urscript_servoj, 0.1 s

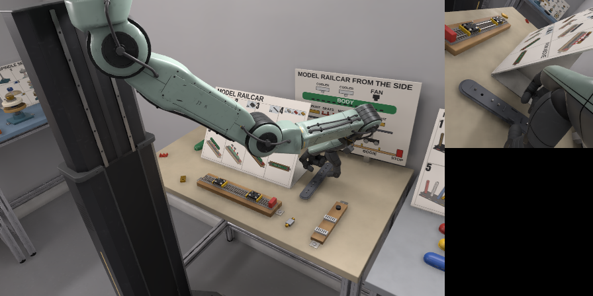R joints -58 40 50 32 -109 -119, 288 512 34, 0 0 -100, -100 -4 0, 28, tips 22 24 129, 22 89 130, 8 52 90, -13 48 80. Torso joints 728. Base. Camera 684 -371 723, -60 62 -51, 76 64 -12
servoj([-1.0187, 0.6921, 0.8684, 0.5584, -1.9026, -2.0696])
rq_move(193)
set_thumb([0.022, 0.024, 0.129])
set_index([0.022, 0.089, 0.130])
set_middle([0.008, 0.052, 0.090])
set_ring([-0.013, 0.048, 0.080])
set_torso([0.728])
set_base([0.000, 0.000, 0.0000])

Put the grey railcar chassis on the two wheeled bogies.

servoj([-1.0267, 0.6799, 0.8607, 0.5576, -1.8815, -2.0733])
set_index([0.022, 0.089, 0.131])
set_middle([0.008, 0.052, 0.089])
set_ring([-0.013, 0.048, 0.079])
set_base([0.000, 0.000, -0.0004])
